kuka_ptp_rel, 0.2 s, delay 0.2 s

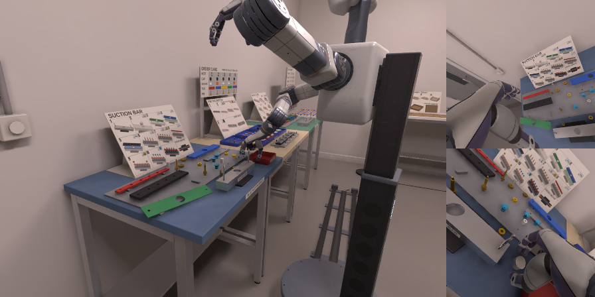R joints 71 1 -108 106 29 -82 98, 391 133 898, 0 -1 -100, 94 33 0, 41, tips 15 19 124, 23 75 125, 6 75 125, -10 40 66, -21 39 60. L joints 157 73 -101 122 98 -115 70, 353 353 1378, 0 0 -100, -88 -48 0, 96, tips 15 12 123, 21 -106 124, 4 -106 125, -13 -107 122, -28 -104 102. Torso joints 782. Base. Camera -197 1052 1257, 61 -74 -28, -77 -64 1

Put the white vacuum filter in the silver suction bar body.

R: PTP_REL {A1 1.03, A2 1.37, A3 0.85, A4 0.93, A5 0.90, A6 0.28, A7 -0.93}
R: GRIP(41.0)
L: PTP_REL {A1 0.04, A2 -0.10, A3 0.03, A4 0.04, A5 0.09, A6 -0.03, A7 0.12}
